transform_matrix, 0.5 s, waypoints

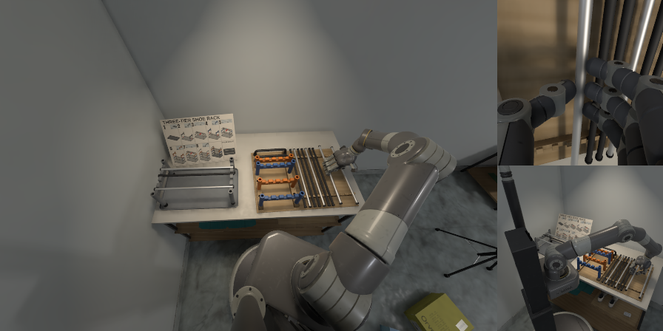R 695 -46 58, -13 26 -96, -45 84 29, 7, tips 0 -16 175, 30 15 178, 0 14 178, -30 14 178. Base. Head 24 57. Camera 4 185 912, 50 23 -83, 41 -91 0
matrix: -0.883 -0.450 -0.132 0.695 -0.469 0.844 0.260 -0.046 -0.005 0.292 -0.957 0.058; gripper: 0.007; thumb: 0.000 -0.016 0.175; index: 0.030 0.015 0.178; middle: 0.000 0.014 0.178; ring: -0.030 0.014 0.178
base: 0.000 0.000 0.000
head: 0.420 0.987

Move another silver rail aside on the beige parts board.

matrix: -0.883 -0.468 -0.034 0.715 -0.469 0.881 0.068 -0.083 -0.002 0.076 -0.997 0.054; gripper: 0.000; thumb: 0.000 -0.004 0.170; index: 0.030 0.009 0.175; middle: 0.000 0.008 0.176; ring: -0.030 0.007 0.175
